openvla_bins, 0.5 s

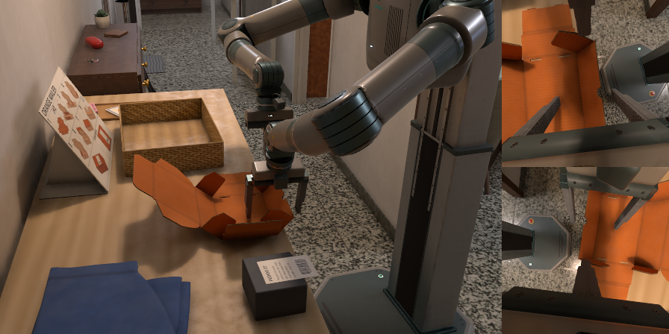R 54 -2 1557, 3 96 29, -99 8 -16, 0. L 61 116 1475, -5 73 68, 98 -9 17, 125. Base. Camera 788, 0 -89 -45

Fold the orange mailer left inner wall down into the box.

93 139 126 128 128 128 1 128 128 128 128 128 128 254 128 128 128
